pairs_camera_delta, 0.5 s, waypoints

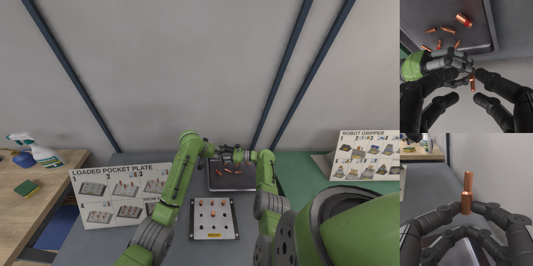R 107 119 842, -90 -4 42, 32 -71 62, 8, tips 18 -12 146, 18 13 146, -18 5 145, -18 -5 145. L 63 103 731, 38 27 88, -90 -10 42, 19, tips 18 17 147, 18 -18 146, -18 -17 146, -18 18 146. Base. Camera 774, 0 -73 -68

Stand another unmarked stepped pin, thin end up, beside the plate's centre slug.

R: position x=+1 y=+0 z=+1 rotation rx=-0.1 ry=-0.1 rz=+0.1 grip=-8 thumb thumb_x=+0 thumb_y=+19 thumb_z=-9 index index_x=+0 index_y=-27 index_z=-14 middle middle_x=+0 middle_y=-25 middle_z=-15 ring ring_x=+0 ring_y=+25 ring_z=-15 | L: position x=+10 y=-51 z=+48 rotation rx=-1.2 ry=+0.2 rz=-3.4 grip=+1 thumb thumb_x=+0 thumb_y=+0 thumb_z=+0 index index_x=+0 index_y=-1 index_z=+0 middle middle_x=+0 middle_y=+0 middle_z=+0 ring ring_x=+0 ring_y=+0 ring_z=+0 | base forward=+0 left=+0 turn_left=+0.0
